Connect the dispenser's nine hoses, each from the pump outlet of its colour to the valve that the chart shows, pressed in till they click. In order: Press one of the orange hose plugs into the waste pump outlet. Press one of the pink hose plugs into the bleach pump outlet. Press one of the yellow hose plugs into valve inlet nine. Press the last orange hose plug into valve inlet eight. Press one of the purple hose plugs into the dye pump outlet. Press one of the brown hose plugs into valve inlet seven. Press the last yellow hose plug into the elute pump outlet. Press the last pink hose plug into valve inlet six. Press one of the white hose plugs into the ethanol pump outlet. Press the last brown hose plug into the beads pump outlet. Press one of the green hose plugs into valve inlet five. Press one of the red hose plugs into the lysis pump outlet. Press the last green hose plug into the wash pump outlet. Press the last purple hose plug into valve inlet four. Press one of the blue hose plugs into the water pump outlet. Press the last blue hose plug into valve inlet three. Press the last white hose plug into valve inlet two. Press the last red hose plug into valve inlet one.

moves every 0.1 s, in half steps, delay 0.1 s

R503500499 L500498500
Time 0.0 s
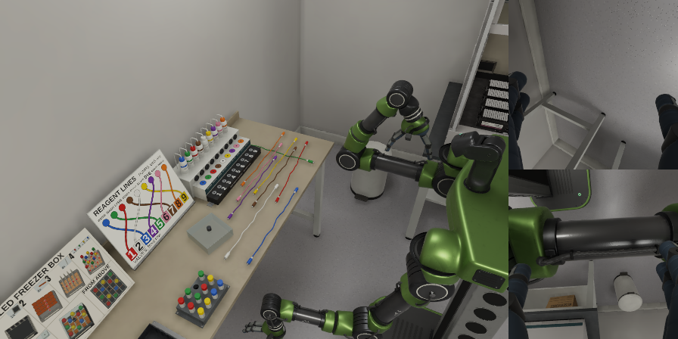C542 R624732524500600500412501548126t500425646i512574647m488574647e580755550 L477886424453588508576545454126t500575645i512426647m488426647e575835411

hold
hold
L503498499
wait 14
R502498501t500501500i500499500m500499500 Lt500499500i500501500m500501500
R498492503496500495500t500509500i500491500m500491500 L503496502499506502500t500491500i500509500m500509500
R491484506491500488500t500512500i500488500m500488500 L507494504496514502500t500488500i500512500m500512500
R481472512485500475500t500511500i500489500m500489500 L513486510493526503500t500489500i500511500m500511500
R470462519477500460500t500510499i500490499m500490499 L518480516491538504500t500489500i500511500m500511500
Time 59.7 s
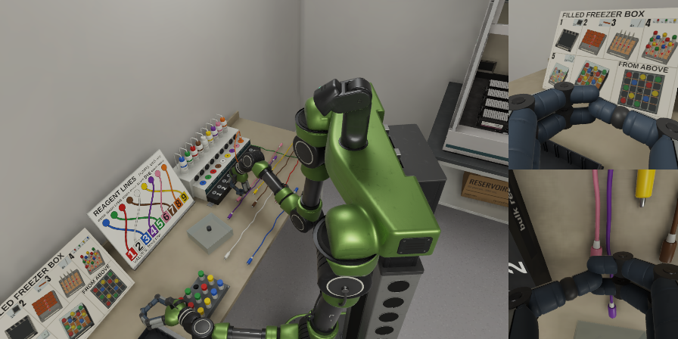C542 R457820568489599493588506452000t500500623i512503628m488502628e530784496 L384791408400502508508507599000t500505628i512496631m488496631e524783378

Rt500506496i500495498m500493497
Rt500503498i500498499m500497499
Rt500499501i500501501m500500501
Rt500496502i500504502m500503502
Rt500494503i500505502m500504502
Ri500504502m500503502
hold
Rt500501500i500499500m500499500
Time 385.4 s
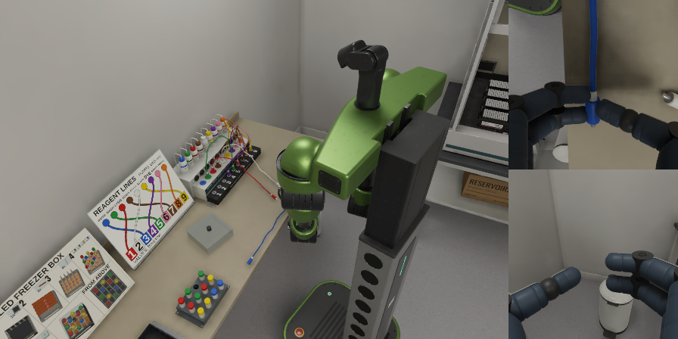C542 R614797642515507599599492485022t500480630i512519631m488519631e584783507 L524825575507599511413501549004t500511625i512490629m488489630e524777475

L501474498
Lt500488493
hold
hold
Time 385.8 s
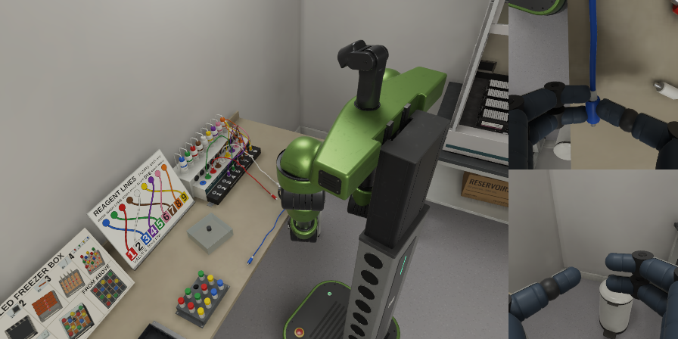C542 R614797642515507599599492485022t500480630i512519631m488519631e584783507 L524820575507599510413501549005t500511626i512489629m488489631e524777475

hold
L500490504
L499480513501498498500
L497460528502496497500
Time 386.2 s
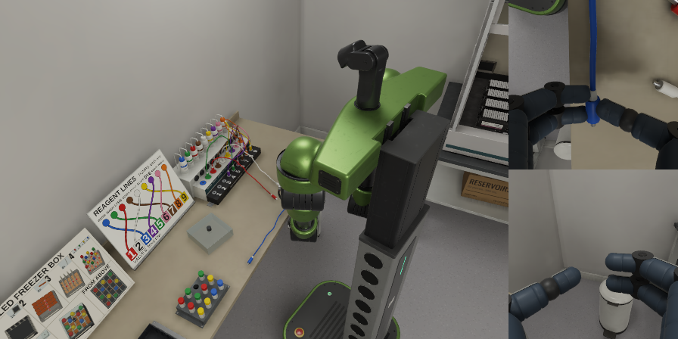C542 R614797642515507599599492485022t500480630i512519631m488519631e584783507 L524819575507599510413501550005t500511626i512489629m488489631e524777476

L493442542504496493500
L488416558506492490500
L483398571509488485500
L474384578515484476500
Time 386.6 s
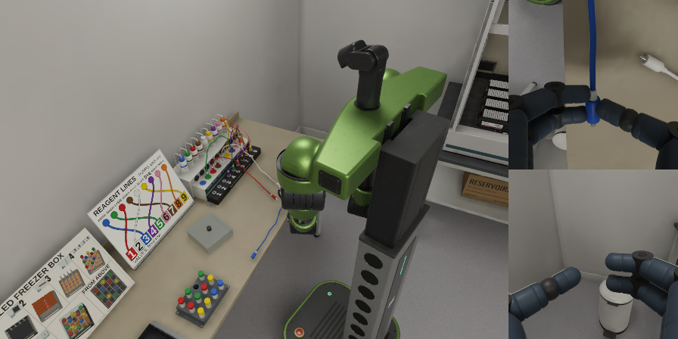C542 R614797642515507599599492485022t500480630i512519631m488519631e584783507 L523810583511599513412503547005t500511626i512489629m488489631e524774482

L464378579517478468500
L453380574522472460500
L445384567526464453500
L438394556528458447500
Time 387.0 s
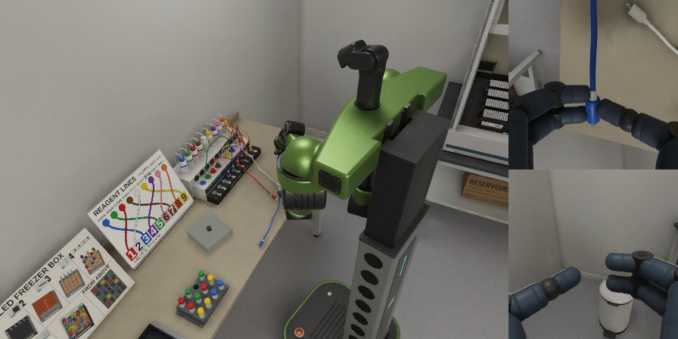C542 R614797642515507599599492485022t500480630i512519631m488519631e584783507 L518791596525594524408516536005t500511626i512489629m488489631e521767494

L434402547531454441500
L432414536531452437500
L431424526530448434500
L429432518530448434500
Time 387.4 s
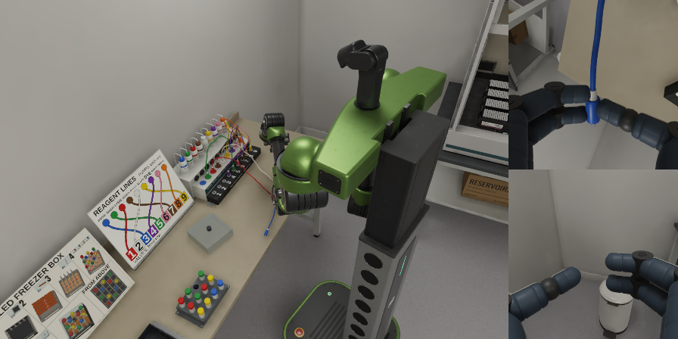C542 R614797642515507599599492485022t500480630i512519631m488519631e584783507 L508776604544576547410541518005t500511626i512489629m488489631e512763498

L429440509529446433500
L429450501529446433500
L430456495526446434500
L432462489526446434500
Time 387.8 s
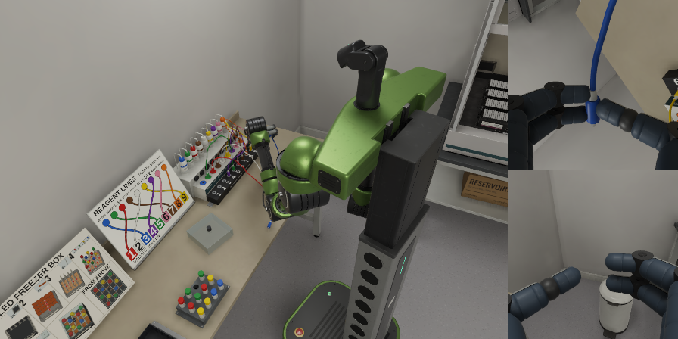C542 R614797642515507599599492485022t500480630i512519631m488519631e584783507 L497766607549549572428570502005t500511626i512489629m488489631e504765494

L435468484526448434500
L435472479524448433500
L437476476524448433500
L438482472523448432500
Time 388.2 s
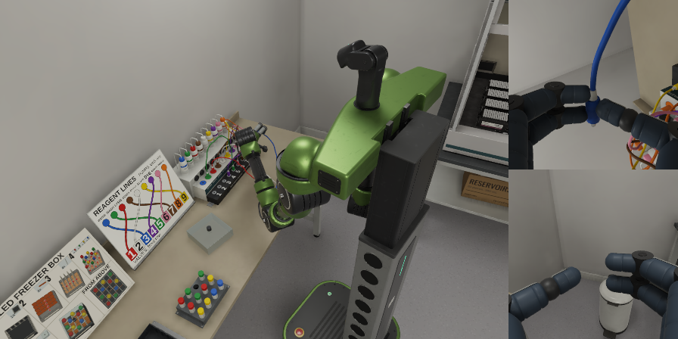C542 R614797642515507599599492485022t500480630i512519631m488519631e584783507 L486760606539522590458591496005t500511626i512489629m488489631e501770486

L440486468524448430500
L437488464524448430500
L437490462524450430500
L434494458524450430500
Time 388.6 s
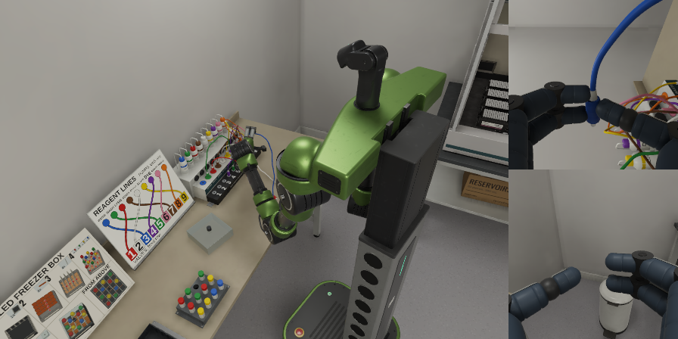C542 R614797642515507599599492485022t500480630i512519631m488519631e584783507 L476758601515499599496600501005t500511626i512489629m488489631e502775476

L433496452523452427500
L431500449523452427500
L427504444524454426500
L425510438526454427500
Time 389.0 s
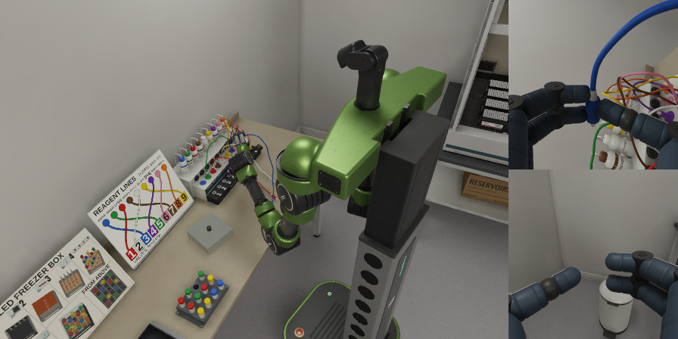C542 R614797642515507599599492485022t500480630i512519631m488519631e584783507 L464757594485487598533593517005t500511626i512489629m488489631e505779467

L424514433526456427500
L424518428527456425500
L424524426528458426500
L424536421528460426500
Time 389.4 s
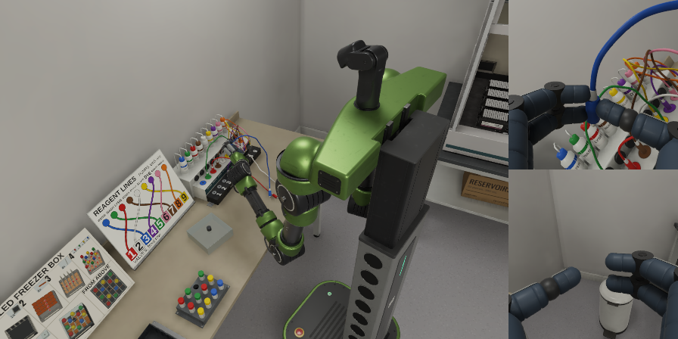C542 R614797642515507599599492485022t500480630i512519631m488519631e584783507 L451759584456486589560570540005t500511626i512489629m488489631e508781458

L427548416529462429500
L429564413527466432500
L434578413526470438500
L440592422522476448500
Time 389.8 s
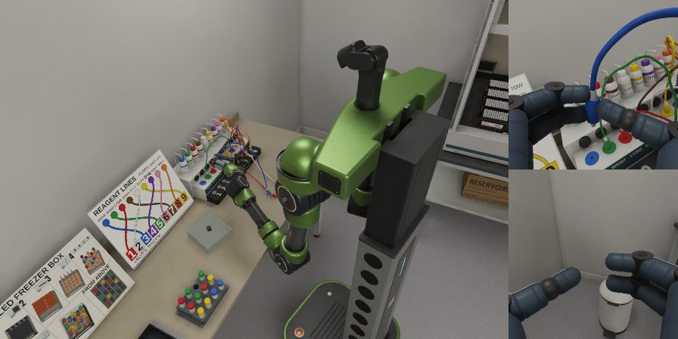C542 R614797642515507599599492485022t500480630i512519631m488519631e584783507 L439767571436495576570536561005t500511626i512489629m488489631e511783450

L445600436519480460500
L448600462515484472500
L450594491510488480500
L449582525
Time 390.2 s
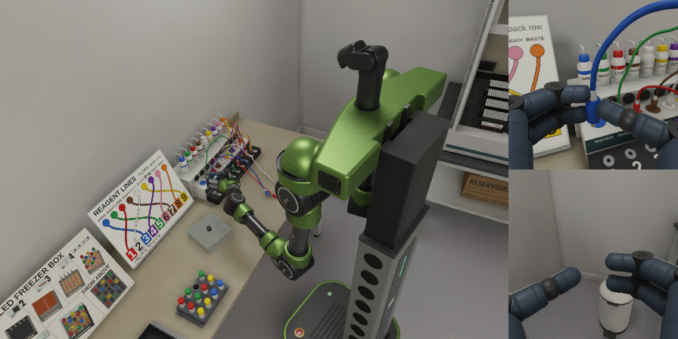C542 R614797641515506599599492485022t500480630i512519631m488519631e584783507 L430783562428503569569513571005t500511626i512489629m488489631e514784445

L450568552
L451558566
L456548569t500486491i500513493m500515491
L462538559t500484489i500514491m500517489
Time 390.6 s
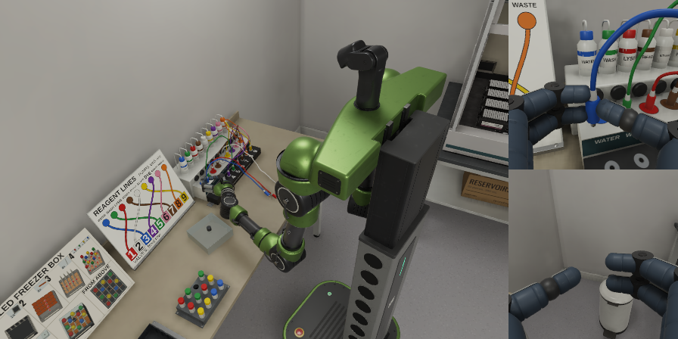C542 R613797642515507599599492485022t500480630i512519631m488519631e584783507 L421795570426505567568510573005t500511626i512489629m488489631e508783452

L470530545t500482487i500516490m500518488
L480520530
L487514518t500485490i500514492m500516490
Lt500488493i500511494m500514492
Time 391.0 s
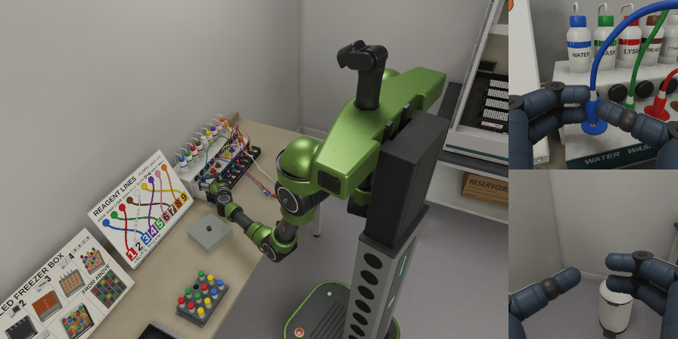C542 R614797642515507599599492485022t500480630i512519631m488519631e584783507 L416800577426505567568510573004t500510625i512489629m488489631e501780461

hold
hold
L499498497
hold
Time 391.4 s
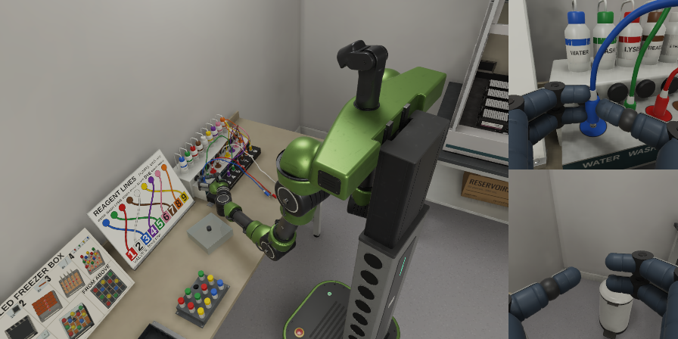C542 R614797642515507599599492485022t500480630i512519631m488519631e584783507 L416801578426505567568510573004t500511626i512489630m488489631e500779462

hold
L496504502499500497500
L491508506
L490512508
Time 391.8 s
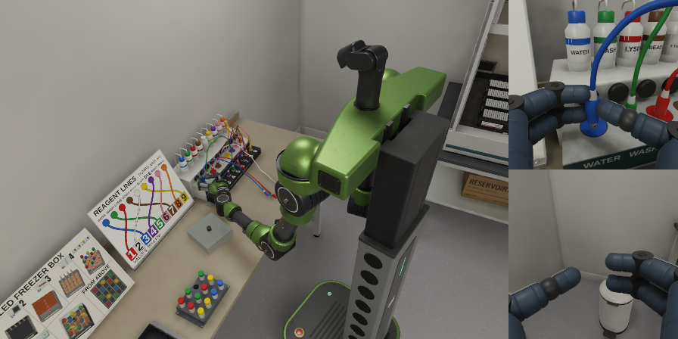C542 R614797642515507599599492485022t500480630i512519631m488519631e584783507 L415801578426506567568510573004t500511626i512489630m488489631e499779463

L490512508
L491512506
L492512505
L496510502
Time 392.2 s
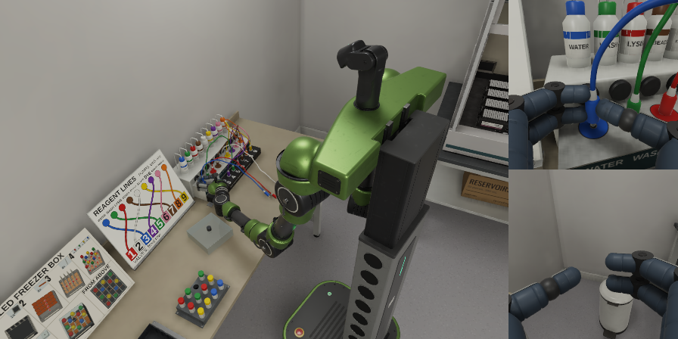C542 R614797642515507599599492485022t500480630i512519631m488519631e584783507 L414803580426506567568510573004t500511626i512489630m488489631e498778465

L500510500
L501514498
L501520498t500486491i500513492m500515491
L501526498t500484489i500515491m500517490
